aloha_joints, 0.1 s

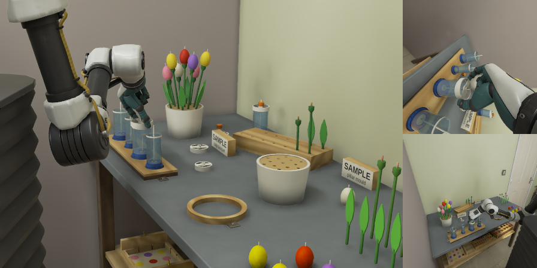R joints -1 13 117 12 -68 -39, 462 -301 121, 30 -40 -87, 81 58 2, 34, tips 22 10 125, 22 80 126, 6 37 68, -10 34 64, -20 35 58. Torso joints 443. Base. Camera -1010 -578 523, 96 8 -29, 9 -100 1
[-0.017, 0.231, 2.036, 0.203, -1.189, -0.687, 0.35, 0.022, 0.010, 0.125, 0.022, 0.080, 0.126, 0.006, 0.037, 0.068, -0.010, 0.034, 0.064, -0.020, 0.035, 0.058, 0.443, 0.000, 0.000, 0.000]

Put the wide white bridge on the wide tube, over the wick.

[-0.022, 0.231, 2.034, 0.203, -1.182, -0.688, 0.20, 0.022, 0.015, 0.124, 0.022, 0.075, 0.125, 0.006, 0.037, 0.069, -0.010, 0.034, 0.064, -0.020, 0.035, 0.058, 0.443, 0.000, 0.000, 0.000]
